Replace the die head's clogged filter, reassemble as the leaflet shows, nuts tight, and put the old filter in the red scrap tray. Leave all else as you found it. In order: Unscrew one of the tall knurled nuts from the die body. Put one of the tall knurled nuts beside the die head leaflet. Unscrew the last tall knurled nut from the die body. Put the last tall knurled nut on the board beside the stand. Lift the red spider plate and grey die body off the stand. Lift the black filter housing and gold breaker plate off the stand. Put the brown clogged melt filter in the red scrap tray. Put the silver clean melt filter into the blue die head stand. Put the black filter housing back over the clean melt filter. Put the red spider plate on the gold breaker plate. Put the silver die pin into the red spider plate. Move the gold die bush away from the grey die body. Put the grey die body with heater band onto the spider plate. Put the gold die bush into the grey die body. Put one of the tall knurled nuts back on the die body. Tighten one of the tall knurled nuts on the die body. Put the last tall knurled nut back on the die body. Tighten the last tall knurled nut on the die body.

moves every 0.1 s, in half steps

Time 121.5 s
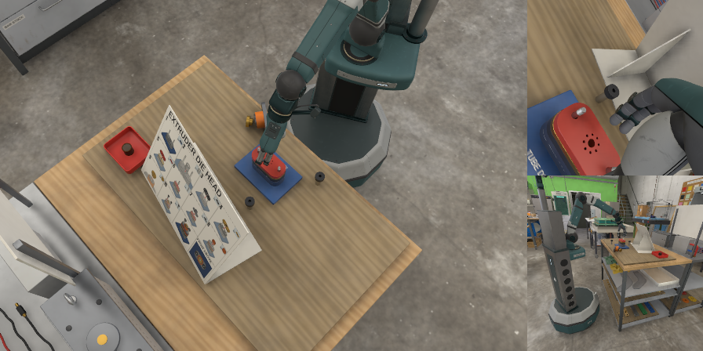C567 R509796395498599517453514413067t515506624i521587626m504587625e572713480

R508482509519472503500
R508484507516474503500
R506486505513480503500
R505492504507488501500
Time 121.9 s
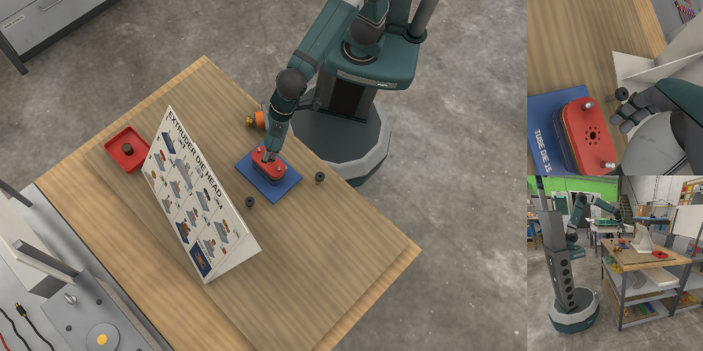C567 R511792397492596527468523408067t515506624i521587626m504587625e572713480

hold
hold
B499500500
B491500500
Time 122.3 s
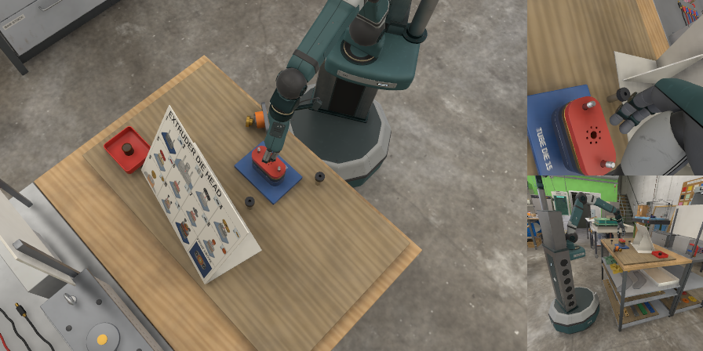C567 R511793397492596527469523408067t515506624i521587626m504587625e572713479

B476500500
B461500500
B451500500
B447500499
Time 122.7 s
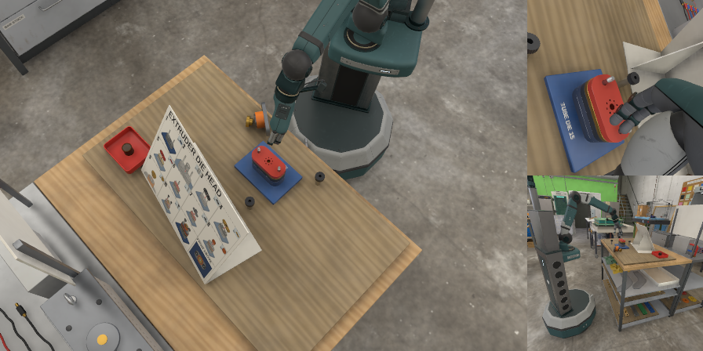C567 R516792414492596527469523408067t515506624i521587626m504587625e576713493

B450500499
B459500500
B474500500
hold
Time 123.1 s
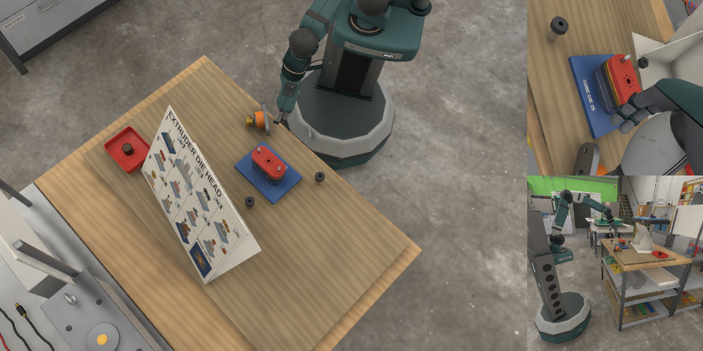C567 R520792428492596527469523408067t515506624i521587626m504587625e580713510

hold
hold
hold
R507502514506494500500
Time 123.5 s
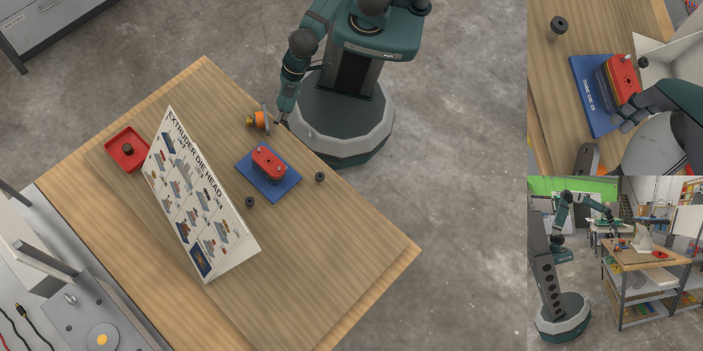C567 R520792428492596527469523408067t515506624i521587626m504587625e580713510

R513510525511488499500
R520514541515482497500
R524518552518476497500
R526520559521472497500
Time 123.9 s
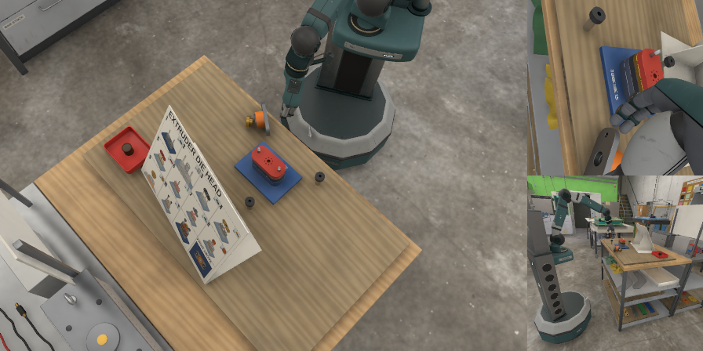C567 R524796438488592537483535408067t515506624i521587626m504587625e582712513

R526522562522470496500
R527522563522472493500
R529522562522472493500
R529520562521470491500
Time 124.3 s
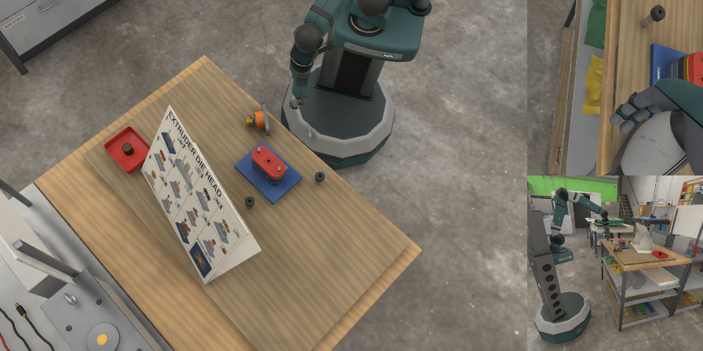C567 R530800451482586548505549413067t515506624i521587626m504587625e585711517

R529520565521470491500
R529522565520470489500
R527524563519470487500
R527524560519472487500
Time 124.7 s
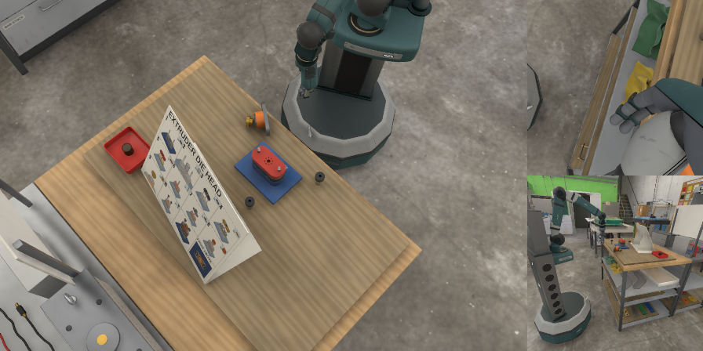C567 R536805465477581555528559424067t515506624i521587626m504587625e587710520

R529526562517472486500
R528530559516470485500
R527536555514470483500
R525540551514472483500
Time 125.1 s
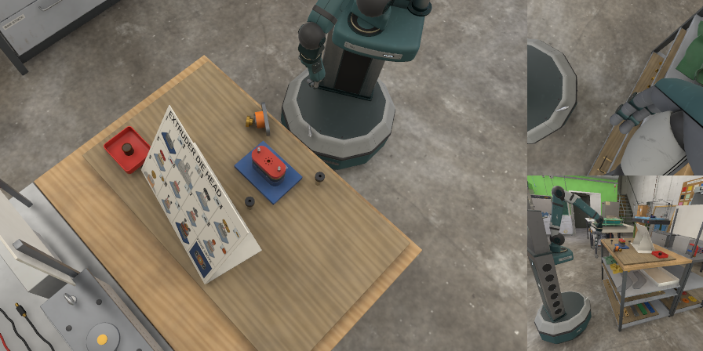C567 R541812478474577558549563440067t515506624i521587626m504587625e588710521

R525544548513472482500
R525548545514472481500
R524552542513472479500
R523558538510472479500
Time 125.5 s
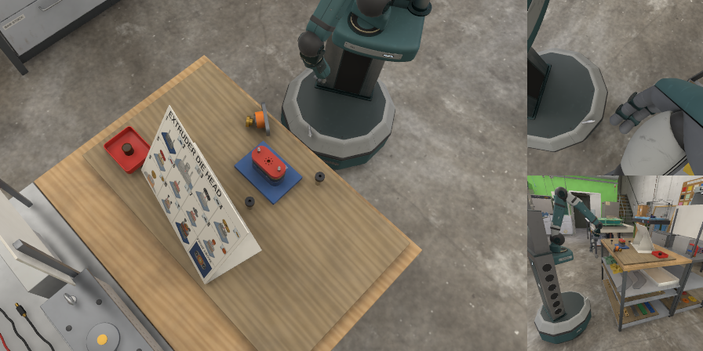C567 R546822487472575559569559458067t515506624i521587626m504587625e584711518

R521564537510474479500
R521568531510474477500
R519570527510474477500
R517574523507474477500
